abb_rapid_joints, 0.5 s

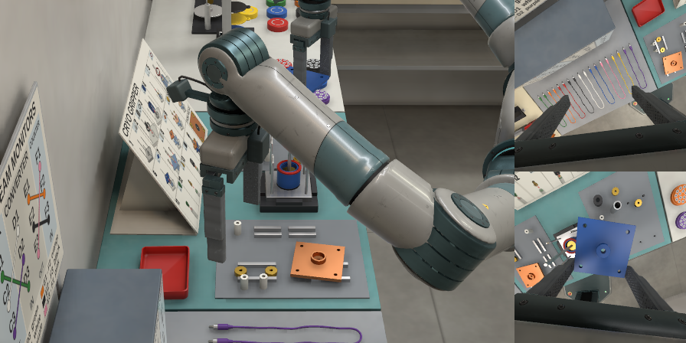R joints 123 37 -110 106 -63 85 75, 551 -183 1031, -4 1 -100, -21 -98 0, 104. L joints 162 64 -134 87 -65 116 -163, 452 560 1212, 0 0 -100, 0 -100 0, 128. Torso joints 609. Base. Camera 105 1450 1979, 27 -77 -58, -94 -34 1
T_ROB_R: MoveAbsJ [123.0,37.0,-110.1,106.3,-62.9,84.6,75.2], vmax, fine, tool0;
T_ROB_R: g_MoveTo 103.8;
T_ROB_L: MoveAbsJ [162.4,64.4,-133.8,86.7,-64.7,115.7,-163.3], vmax, fine, tool0;
T_ROB_L: g_MoveTo 128.0;
Set_torso [608.9];
Set_base [0.0,0.0,0.0];

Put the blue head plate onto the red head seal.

T_ROB_R: MoveAbsJ [123.9,29.7,-102.8,104.1,-60.6,88.0,58.2], vmax, fine, tool0;
T_ROB_R: g_MoveTo 92.3;
T_ROB_L: MoveAbsJ [162.4,64.5,-133.8,86.8,-64.7,115.6,-163.2], vmax, fine, tool0;
Set_torso [609.9];
